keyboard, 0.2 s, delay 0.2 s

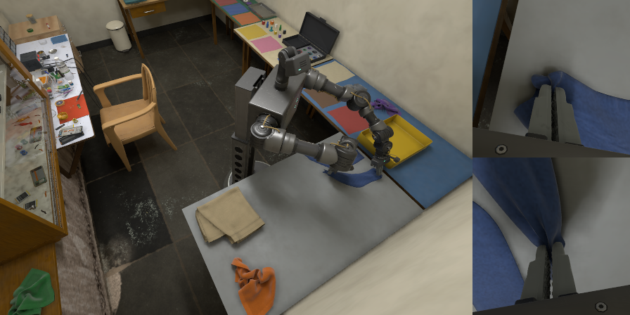R 607 1243 743, 0 100 0, -47 0 -88, 5. L 918 1244 735, 22 89 -40, -88 0 -48, 3. Base. Camera 2038, 1 83 56, 100 -1 0

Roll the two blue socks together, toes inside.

R> a2 r22 w1 x5 L> a6 r21 s1 x3
